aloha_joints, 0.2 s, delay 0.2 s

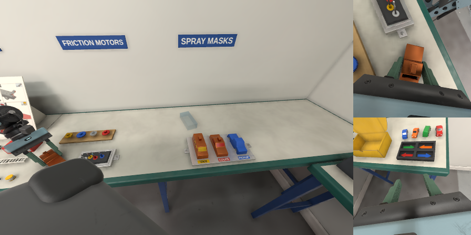R joints -7 14 92 135 -115 87 -8, 150 -633 106, 62 -42 -67, -57 -82 -1, 58. L joints 114 117 -104 85 -59 89 -127, 176 634 24, 0 -53 -85, -100 -1 0, 47. Torso joints 364. Base. Head 30 40. Camera 203 42 474, 67 38 -64, 49 -87 0
[1.997, 2.041, -1.821, 1.490, -1.033, 1.559, -2.214, 0.43, -0.120, 0.239, 1.608, 2.354, -2.003, 1.512, -0.142, 0.52, 0.364, 0.000, 0.000, 0.000, 0.517, 0.700]

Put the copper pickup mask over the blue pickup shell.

[2.034, 2.060, -1.785, 1.505, -1.061, 1.619, -2.177, 0.38, -0.119, 0.233, 1.600, 2.351, -2.010, 1.507, -0.150, 0.52, 0.367, 0.000, 0.000, 0.000, 0.515, 0.699]
